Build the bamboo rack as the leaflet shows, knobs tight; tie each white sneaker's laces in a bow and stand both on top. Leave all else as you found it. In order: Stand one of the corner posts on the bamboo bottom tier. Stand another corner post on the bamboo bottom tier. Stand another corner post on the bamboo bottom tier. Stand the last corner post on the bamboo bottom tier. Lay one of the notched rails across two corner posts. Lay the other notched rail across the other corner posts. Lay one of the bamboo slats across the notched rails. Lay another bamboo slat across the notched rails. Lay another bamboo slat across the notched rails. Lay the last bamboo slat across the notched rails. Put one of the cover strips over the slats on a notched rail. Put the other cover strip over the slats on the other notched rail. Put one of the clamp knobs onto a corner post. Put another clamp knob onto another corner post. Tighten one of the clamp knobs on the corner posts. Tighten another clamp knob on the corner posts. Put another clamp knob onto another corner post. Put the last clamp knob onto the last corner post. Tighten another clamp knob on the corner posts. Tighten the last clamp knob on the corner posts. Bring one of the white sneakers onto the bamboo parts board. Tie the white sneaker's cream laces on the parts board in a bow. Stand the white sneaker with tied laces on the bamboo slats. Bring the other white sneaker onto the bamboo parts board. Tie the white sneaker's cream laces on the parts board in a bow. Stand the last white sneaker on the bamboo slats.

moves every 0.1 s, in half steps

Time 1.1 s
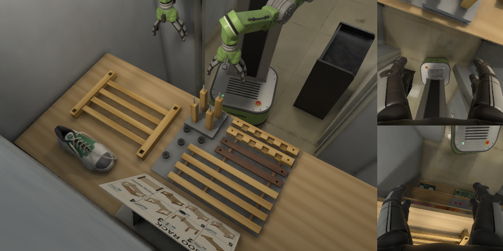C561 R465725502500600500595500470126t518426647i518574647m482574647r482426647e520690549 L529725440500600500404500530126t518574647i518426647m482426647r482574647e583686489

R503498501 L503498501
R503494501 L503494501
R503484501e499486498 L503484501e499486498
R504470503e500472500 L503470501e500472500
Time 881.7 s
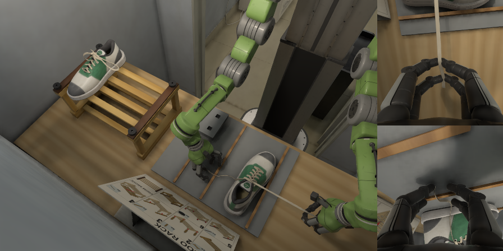C561 R508749342534591477570492571023t519482646i518521647m482531646r482463646e532698420 L587729293478597514562503578000t519504645i518492645m482500639r482511645e625675357

hold
Rt500497500
Rt499496501
Rt499496501
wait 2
R494498501t501501500
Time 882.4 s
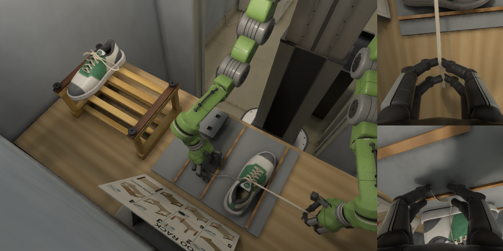C561 R508749342534591477570492571028t518477647i518521647m482531646r482463646e532698420 L587729293478597514562503578000t519504645i518492645m482500639r482511645e625675357

R488496502t502502500
R483494502t502504499
R483494502t500502500
R490496503t499500500
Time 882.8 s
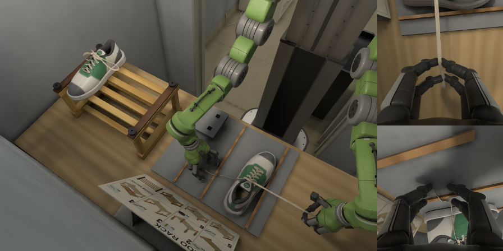C561 R505748342534591477570492571025t519480647i518521647m482531646r482463646e530697419 L587729293478597514562503578000t519504645i518492645m482500639r482511645e625675357

hold
hold
hold
R499498494496492500500
R499500485488482499500
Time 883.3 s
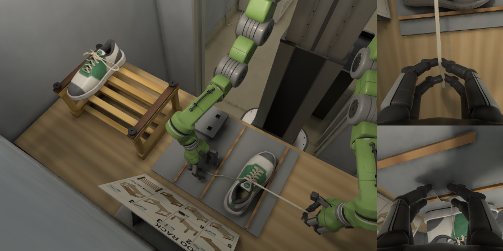C561 R505748342534591477569492572026t518479647i518521647m482531646r482463646e530697418 L587729293478597514562503578000t519504645i518492645m482500639r482511645e625675357

R502500481487480497500
R508502485488482499500
R512502489491484500500
R516502492491488500500
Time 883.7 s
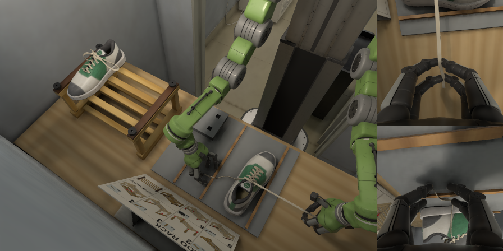C561 R506749338539589475558498582026t518479647i518521647m482531646r482463646e528696416 L587729293478597514562503578000t519504645i518492645m482500639r482511645e625675357

R512500496
R507500501498498501500
hold
hold
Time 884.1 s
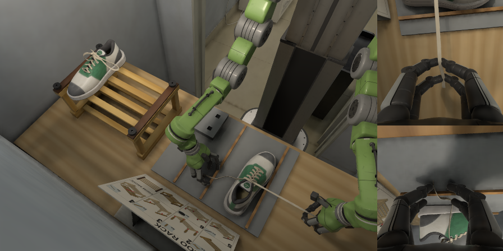C561 R507749337539588474555500583026t518479647i518521647m482531646r482463646e529697416 L587729293478597514562503578000t519504645i518492645m482500639r482511645e625675357

Rt500509500i500491500
Rt500523494i500483494
Rt500523493i500483494
Rt500516494i500484493
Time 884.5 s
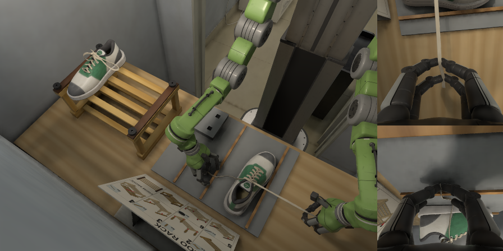C561 R507749337539588474555500583000t518496644i518510644m482531646r482463646e529697416 L587729293478597514562503578000t519504645i518492645m482500639r482511645e625675357

Ri500486494
hold
hold
Ri500488494
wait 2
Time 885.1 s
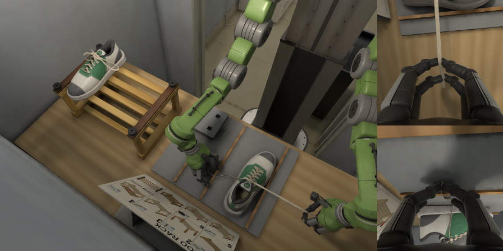C561 R507749337539588474555500583000t518497644i518508644m482531646r482463646e529697416 L587729293478597514562503578000t519504645i518492645m482500639r482511645e625675357

R494488510504502503500
R490478519508504507500
R487472523509506509500
R490474523507506510500
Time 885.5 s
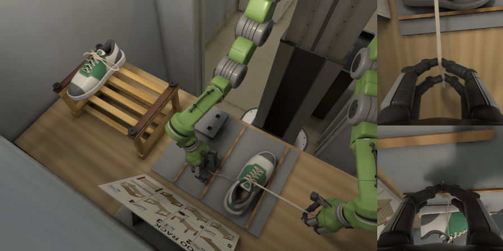C561 R505746340535591477558499582000t518497644i518508644m482531646r482463646e529696417 L587729293478597514562503578000t519504645i518492645m482500639r482511645e625675357

R490472523506504508500
R491474522508502507500
R491474522508502507500
R491474522506502508500
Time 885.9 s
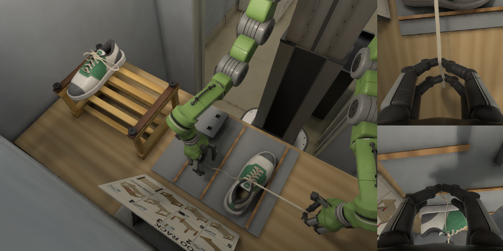C561 R503740345529594480560498580000t518497644i518508644m482531646r482463646e530695418 L587729293478597514562503578000t519504645i518492645m482500639r482511645e625675357

R490472523505502506500
R489472522505502506500
R488472520505502504500
R489474517505502504500
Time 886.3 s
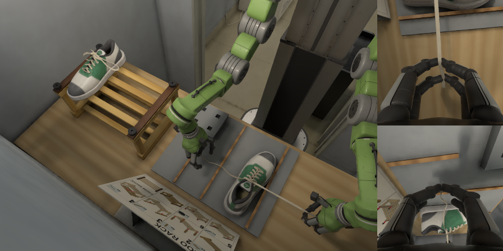C561 R500735349524596483562498579000t518497644i518508644m482531646r482463646e531694420 L587729293478597514562503578000t519504645i518492645m482500639r482511645e625675357

R493482513504502503500
hold
hold
hold
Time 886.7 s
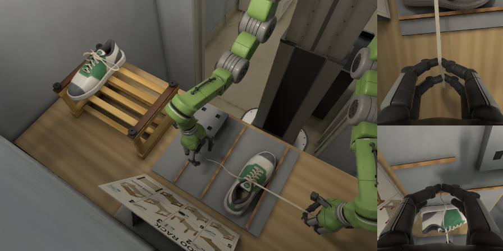C561 R499732351523596485562498578000t518497644i518508644m482531646r482463646e531693420 L587729293478597514562503578000t519504645i518492645m482500639r482511645e625675357

R499496503 L503498501
R496492505
R494490505
R494490505
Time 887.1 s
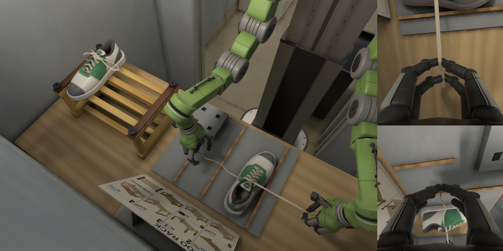C561 R498731351523596485562498578000t518497644i518508644m482531646r482463646e530692420 L587729293478597514562503578000t519504645i518492645m482500639r482511645e625675357

R495492507
R495492507
R495490507
R494490505
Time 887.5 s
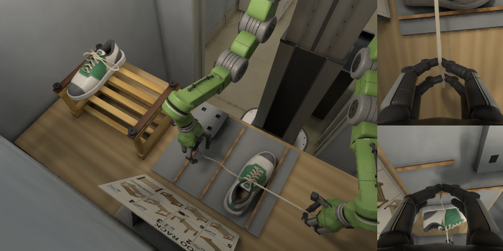C561 R497730352523596485562498578000t518497644i518508644m482531646r482463646e529691420 L588729293478597514562503578000t519504645i518492645m482500639r482511645e625675357

hold
hold
hold
R497498504
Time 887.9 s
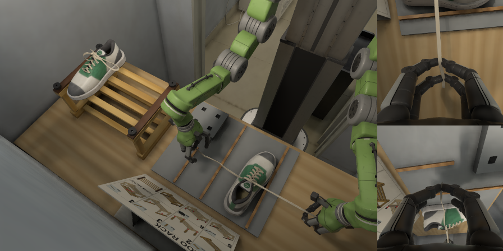C561 R496729353523596485562498578000t518497644i518508644m482531646r482463646e529691420 L588729293478597514562503578000t519504645i518492645m482500639r482511645e625675357

R495498507
hold
hold
hold
Lt500518502i500489501
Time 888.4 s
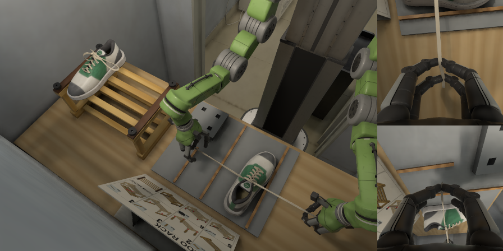C561 R496729353523596485562498578000t518497644i518508644m482531646r482463646e529691420 L588729293478597514562503578000t519504645i518492645m482500639r482511645e625675357

hold
Lt500519502i500488502
Lt500520500i500487501
Li500487501
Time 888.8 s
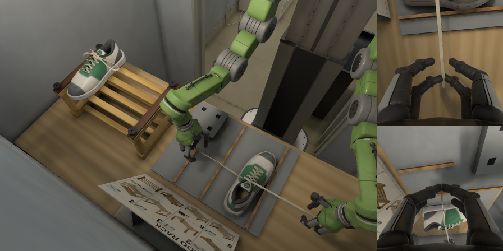C561 R496729353523596485562498578000t518497644i518508644m482531646r482463646e529691420 L588729293478597514562503578027t519524647i518481646m482500639r482511645e625675357

Li500489501
Li500494500
Lt500501500
hold
hold
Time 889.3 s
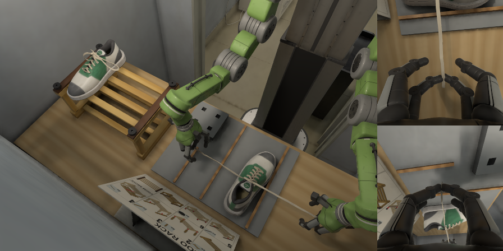C561 R496729353523596485562498578000t518497644i518508644m482531646r482463646e529691420 L588729293478597514562503578052t519537646i518469647m482500639r482511645e625675357

R504482503499516485500 L496482500499510507500
R506466503498532470500 L490464498501520515500
R507458505498538461500 L487452496501526520500
R510458506499538460500 L485448497500528522500
